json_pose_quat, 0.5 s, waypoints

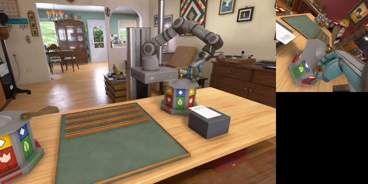R 510 34 165, 1 0 -100, -28 -96 0, 17, tips 14 23 104, 20 51 105, 5 52 104. Base. Camera 1178 -589 381, -87 38 -32, 40 92 -2
{"arm": {"position": [0.510, 0.034, 0.165], "rotation": [0.001, -0.990, 0.142, -0.007], "gripper": 0.017, "thumb": [0.014, 0.023, 0.104], "index": [0.020, 0.051, 0.105], "middle": [0.005, 0.052, 0.104]}, "base": [0.000, 0.000, 0.000]}

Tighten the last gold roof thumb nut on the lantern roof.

{"arm": {"position": [0.508, 0.036, 0.164], "rotation": [-0.001, -0.849, 0.529, -0.001], "gripper": 0.019, "thumb": [0.014, 0.021, 0.104], "index": [0.020, 0.052, 0.105], "middle": [0.005, 0.054, 0.105]}}
